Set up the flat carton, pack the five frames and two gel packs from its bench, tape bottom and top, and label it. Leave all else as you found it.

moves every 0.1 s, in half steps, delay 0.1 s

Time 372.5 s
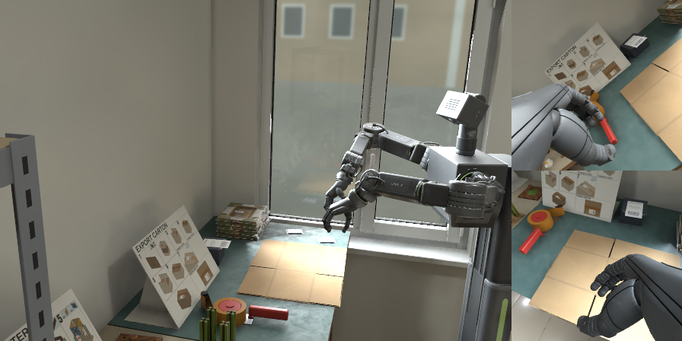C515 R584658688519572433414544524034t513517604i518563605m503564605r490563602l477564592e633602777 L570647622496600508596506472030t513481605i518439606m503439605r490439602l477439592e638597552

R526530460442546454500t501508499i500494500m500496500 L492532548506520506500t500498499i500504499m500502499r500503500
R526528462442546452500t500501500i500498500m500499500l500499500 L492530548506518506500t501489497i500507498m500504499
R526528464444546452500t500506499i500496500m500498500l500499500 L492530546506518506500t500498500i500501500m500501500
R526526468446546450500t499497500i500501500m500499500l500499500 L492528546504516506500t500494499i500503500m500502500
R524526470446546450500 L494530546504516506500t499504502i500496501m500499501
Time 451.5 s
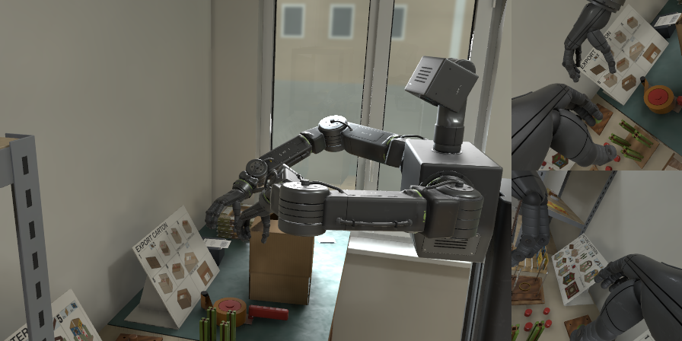C515 R481631578487592462422467447066t513500605i518579606m503578605r490580602l478577591e567573636 L503628555502600501585499447036t513485605i518436606m503437605r489436602l477434592e524575465

B505521495
B503513497
B502506498
hold
hold
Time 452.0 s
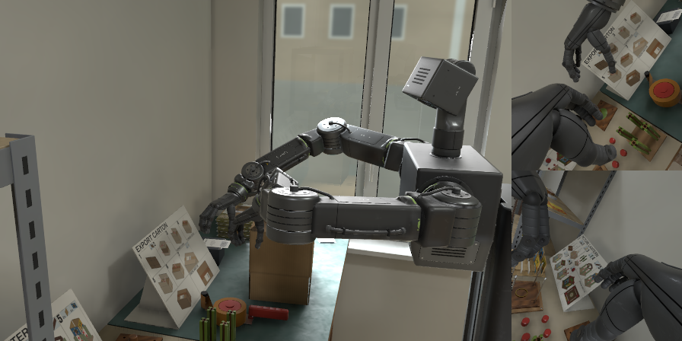C515 R478631572487592462421467448066t513500605i518579606m503578605r490580602l478577591e566573630 L500628549502600501584499446036t513485605i518436606m503437605r489436602l477434592e520575460

hold
hold
hold
hold
hold
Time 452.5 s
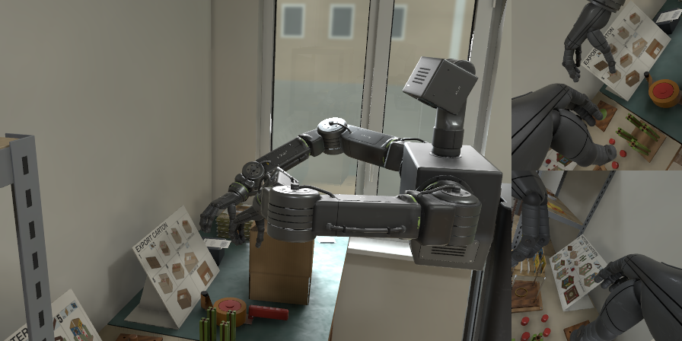C515 R478631573486591462421467448066t513500605i518579606m503578605r490580602l478577591e566573630 L500628550502600501584499446036t513485605i518436606m503437605r489436602l477434592e521575460

hold
R494504508492512498500 L502498500
R486512516484526494500 L500496500
R478528528476544490500 L498498500
R478544538470558486500 L498500500
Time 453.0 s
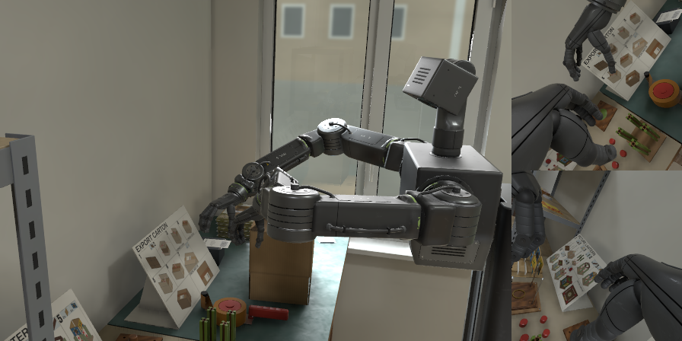C515 R477632574485590459417466456066t513500605i518579606m503578605r490580602l478577591e566574631 L500628550502600501584499446036t513485605i518436606m503437605r489436602l477434592e520575460

R482560548470566484500 L498504498
R492572556470572480500 L500506498
R502582560476574478500 L500508498
R512590562480574474500e494514496 L500508500500500502500
R522596560484574472500e492520494 L500508500
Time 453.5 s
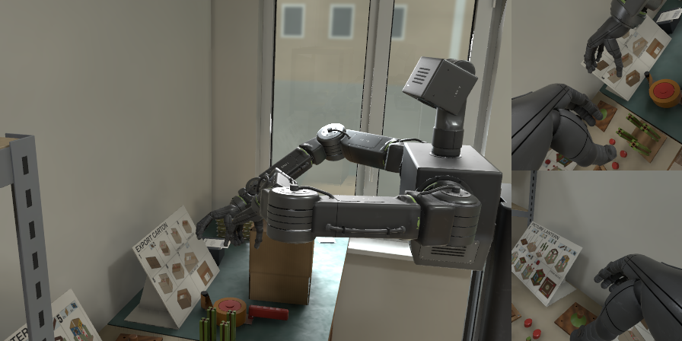C515 R473645584475583451404474503066t513500605i518579606m503578605r490580602l478577591e566578631 L499629550502600501584499446036t513485605i518436606m503437605r489436602l477434592e520576461

R532604560488574468500e496530496 L500508500
R542610558494574464500e498538496 L500508498500498502500
R552614556498572462500e500552496 L502506498
R560614550502572460500e502564494 L502506498
R566612544504570460500e496560488 L502506500
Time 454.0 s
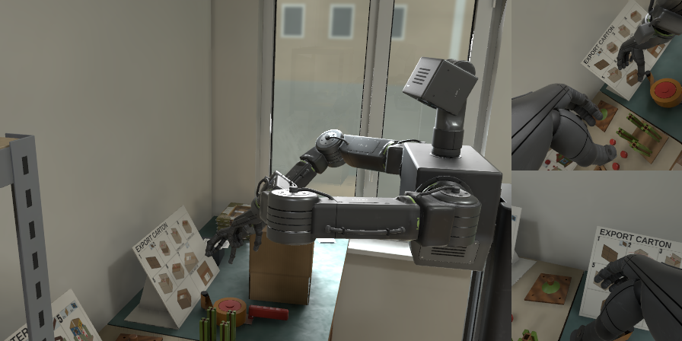C515 R479665596471586458414496551066t513500605i518579606m503578605r490580602l478577591e567586631 L499631550501600501584500446036t513485605i518436606m503437605r489436602l477434592e520577461

R570612540506568458500e486556478 L502506500
R572610534510568458500e474546466
R576608530512568458500e468546458 L502504498
R578604526514568456500e464550450 L502502498498500502500
R578600522516566456500e462556442
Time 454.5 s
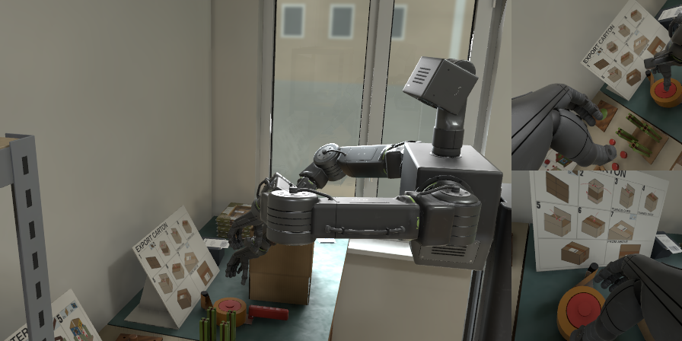C515 R493687605480595474448512584066t513500605i518579606m503578605r490580602l478577591e563596626 L499632551501600501584500446036t513485605i518436606m503437605r489436602l477434592e520577462

R576596516518564456500e464562434 L504500498
R566582512516556462500e468560436
R552562506514544468500
R534538502508528480500 L504498498
hold
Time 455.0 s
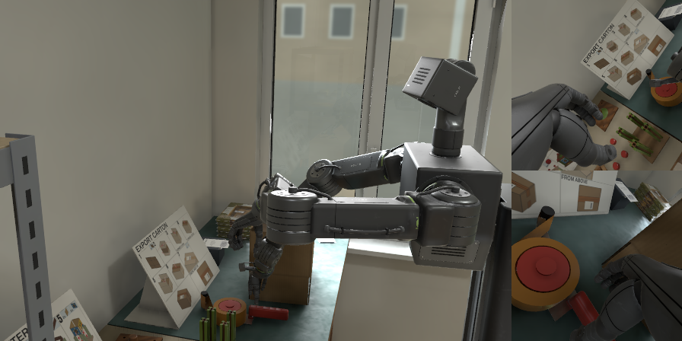C515 R506704609498599488487511598066t513500605i518579606m503578605r490580602l478577591e558606616 L499633550500600500584500446036t513485605i518436606m503437605r489436602l477434592e520577462

R510506500502506496500
hold
hold
hold
R502514500t500501500i500498500m500497500r500496500l499497501
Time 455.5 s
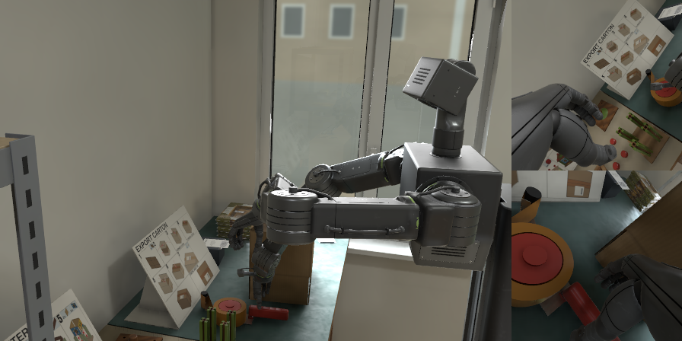C515 R508706609501599490491510599066t513500605i518579606m503578605r490580602l478577591e558607615 L499632551500600500584500446036t513485605i518436606m503437605r489436602l477434592e520577462

R504532504502502500500t500507500i500493500m500491500r500491500l499492501
R506554506t500510500i500489500m500488500r500487500l499488501
R506564508t500510500i500489500m500488500r500488500l499491499
R506564504t500510500i500489500m500488500r500488500
R504556504t500509500i500488500m500488500r500488500l500495499
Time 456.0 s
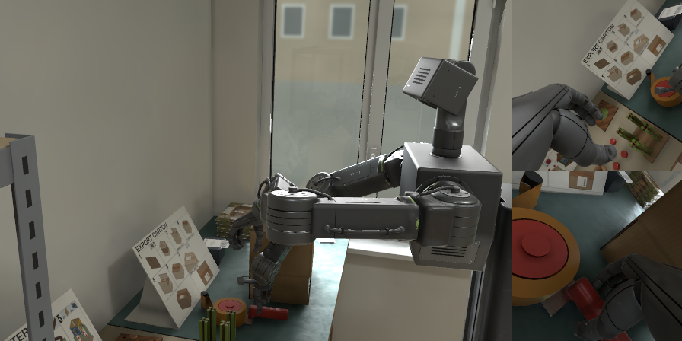C515 R508716611501600490492510599042t513511605i518566606m503564605r490565602l477563592e559615610 L499632551500600500584500446036t513485605i518436606m503437605r489436602l477434592e520577462

R504540500500502502500t500510500i500487500m500488500r500488500l500491500
R504524500t500510500i500492500m500489500r500489500l500489500
R504512498t500512500i500502500m500495500r500495500l500495500
Rt500503499i500496499m500500499r500495500l500494500
Rt501512496i500490497m500498498
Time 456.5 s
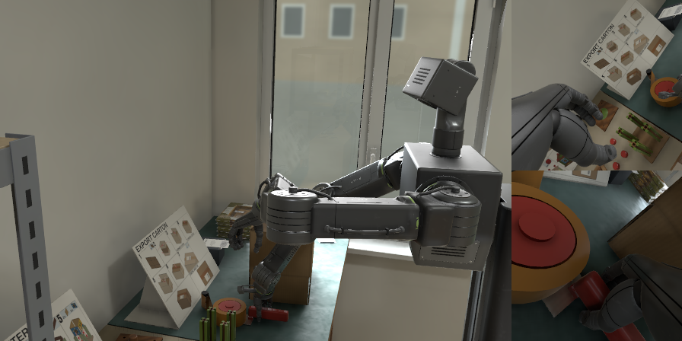C515 R509721611501599490493510599020t513523605i518558606m503552606r490551602l477554592e559619606 L499632550500600500584500446036t513485605i518436606m503437605r489436602l477434592e520577462

Rt502522490i499482494m500493496
Rt502525489i499484494m500492496
Rt501517493i499488496m500495498r500496499
Rt501514495i500487496m500497500r500497499l500498499
Rt501512496i500488497m500499501l501497499
